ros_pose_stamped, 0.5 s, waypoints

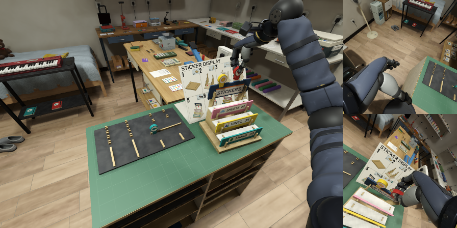R 578 -471 313, 0 -7 -100, 100 -2 0, 7, tips 15 35 124, 23 57 125, 4 56 125, -10 43 56, -22 42 51. L 375 332 361, 24 -58 -78, -59 -72 36, 96, tips 15 12 123, 21 -106 124, 4 -106 125, -13 -107 122, -28 -104 102. Base. Head -20 41. Camera 129 -29 573, 71 -25 -66, -34 -94 0
right_pose: {position: {x: 0.5780, y: -0.4710, z: 0.3133}, orientation: {x: 0.712, y: 0.701, z: -0.024, w: 0.022}}
right_gripper: {position: 0.0066}
right_thumb: {thumb_x: 0.0147, thumb_y: 0.0346, thumb_z: 0.1241}
right_index: {index_x: 0.0226, index_y: 0.0568, index_z: 0.1250}
right_middle: {middle_x: 0.0039, middle_y: 0.0555, middle_z: 0.1252}
right_ring: {ring_x: -0.0100, ring_y: 0.0431, ring_z: 0.0556}
right_little: {little_x: -0.0220, little_y: 0.0420, little_z: 0.0511}
left_pose: {position: {x: 0.3755, y: 0.3324, z: 0.3615}, orientation: {x: 0.904, y: -0.264, z: 0.211, w: 0.261}}
left_gripper: {position: 0.0960}
left_thumb: {thumb_x: 0.0150, thumb_y: 0.0120, thumb_z: 0.1231}
left_index: {index_x: 0.0211, index_y: -0.1057, index_z: 0.1242}
left_middle: {middle_x: 0.0040, middle_y: -0.1062, middle_z: 0.1253}
left_ring: {ring_x: -0.0126, ring_y: -0.1069, ring_z: 0.1215}
left_little: {little_x: -0.0281, little_y: -0.1044, little_z: 0.1022}
base: {forward: 0.0000, left: 0.0000, turn_left: 0.000}
head: {pan: -0.345, tilt: 0.720}

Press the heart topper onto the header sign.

right_pose: {position: {x: 0.5878, y: -0.4715, z: 0.3031}, orientation: {x: 0.712, y: 0.701, z: -0.025, w: 0.025}}
right_gripper: {position: 0.0000}
right_thumb: {thumb_x: 0.0170, thumb_y: 0.0616, thumb_z: 0.1123}
right_index: {index_x: 0.0208, index_y: 0.0436, index_z: 0.1193}
right_middle: {middle_x: 0.0056, middle_y: 0.0412, middle_z: 0.1184}
right_ring: {ring_x: -0.0101, ring_y: 0.0429, ring_z: 0.0555}
right_little: {little_x: -0.0213, little_y: 0.0412, little_z: 0.0507}
left_pose: {position: {x: 0.3755, y: 0.3332, z: 0.3612}, orientation: {x: 0.904, y: -0.264, z: 0.211, w: 0.261}}
